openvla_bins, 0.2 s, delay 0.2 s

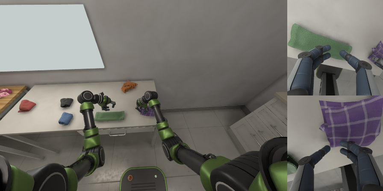R -12 141 883, 2 66 75, 98 15 -16, 23, tips 0 -21 146, 12 20 146, -12 20 147. L -273 98 814, 9 49 87, 94 -34 9, 22, tips 0 20 146, 12 -19 146, -12 -18 146. Base. Head -3 49. Camera 1600, 0 -66 -75

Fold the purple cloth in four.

129 131 132 128 128 128 48 128 128 128 128 128 128 128 128 128 128 128 128 128 128 128 45 128 128 128 128 128 128 128 128 128 128 128 128 128 128
